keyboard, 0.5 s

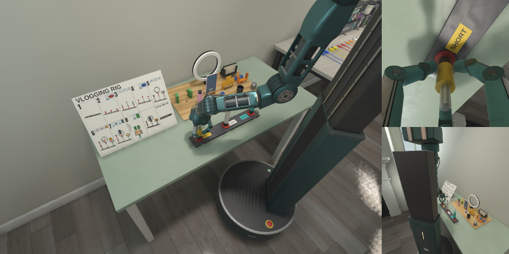R 42 777 642, 1 100 0, 53 0 -85, 30, tips 0 -23 152, 20 12 152, -21 12 152. Base. Camera 846, 0 76 65, 100 0 0

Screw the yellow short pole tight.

> w1 q28 j1 x25 thumb 0 17 -10 index -21 -12 -15 middle 21 -12 -15
